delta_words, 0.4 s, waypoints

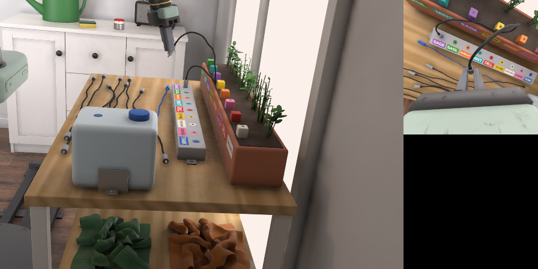R -73 269 1356, 26 97 2, 53 -12 -84, 12. Base. Camera 470, 4 37 93, 100 -10 0

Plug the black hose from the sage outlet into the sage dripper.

R right 53 up 10 away 51 tipaway 9 cw 8 tipright 13 close 12 B500500500
